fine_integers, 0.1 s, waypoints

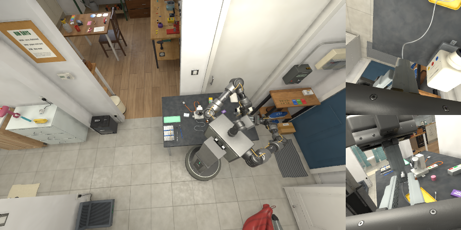R 498 28 293, -63 78 -6, 78 62 -9, 18. L 472 52 287, 24 -24 -94, 49 87 -10, 0. Base. Camera -541 -51 1779, 25 38 -89, 80 -60 -3
49839,2843,29252,-7793,-14674,-6142,1754,47184,5151,28660,6903,27420,-2588,0,0,0,0

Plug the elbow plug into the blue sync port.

49926,2804,29253,-7809,-14668,-6139,1754,47212,5207,28691,6904,27421,-2588,42,8,0,-10
